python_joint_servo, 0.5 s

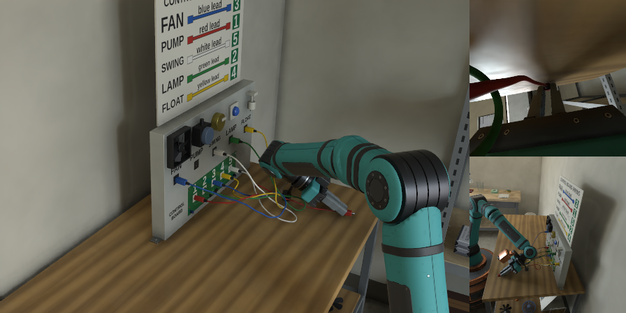R joints 27 20 95 -46 99 129, 584 -440 17, -71 -44 -55, 52 -85 1, 12. Base. Camera -67 721 778, 61 -67 -43, -72 -69 4
arm.servo_j([0.466, 0.344, 1.661, -0.803, 1.732, 2.253])
arm.gripper.move(0.012)
base.move(0.000, 0.000, 0.000)

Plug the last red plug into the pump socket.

arm.servo_j([0.477, 0.284, 1.624, -0.743, 1.690, 2.152])
arm.gripper.move(0.000)
